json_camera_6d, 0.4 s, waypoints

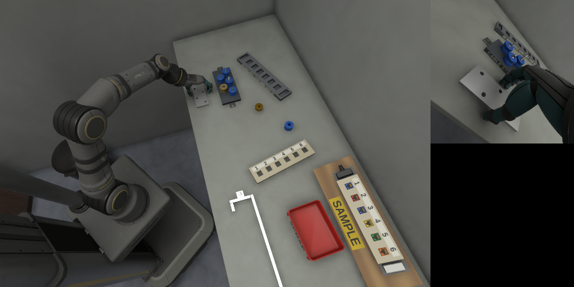R -64 -206 913, 12 42 90, 97 -26 -1, 60, tips 13 4 104, 18 76 106, 3 76 105. Base. Camera 1536, -12 -43 -90
{"arm": {"position": [-0.064, -0.206, 0.913], "rotation": [-0.229, -0.868, 0.441, 0.966, -0.257, -0.006], "gripper": 0.060, "thumb": [0.013, 0.004, 0.104], "index": [0.018, 0.076, 0.106], "middle": [0.003, 0.076, 0.105]}, "base": [0.000, 0.000, 0.000]}

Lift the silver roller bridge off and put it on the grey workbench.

{"arm": {"position": [-0.064, -0.209, 0.905], "rotation": [-0.229, -0.868, 0.441, 0.966, -0.257, -0.005], "gripper": 0.058, "thumb": [0.013, 0.005, 0.105], "index": [0.018, 0.073, 0.106], "middle": [0.003, 0.078, 0.105]}, "base": [0.000, 0.000, 0.000]}
